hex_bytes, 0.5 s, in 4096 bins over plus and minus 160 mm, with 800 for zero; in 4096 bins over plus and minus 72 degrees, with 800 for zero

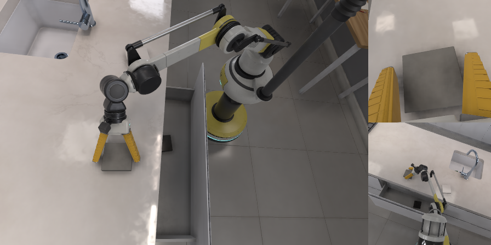R -129 701 164, 2 74 -67, -100 0 -3, 111. Camera 1127, 14 90 42, 99 -15 0

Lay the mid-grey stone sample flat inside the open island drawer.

7F78078478028008143C2
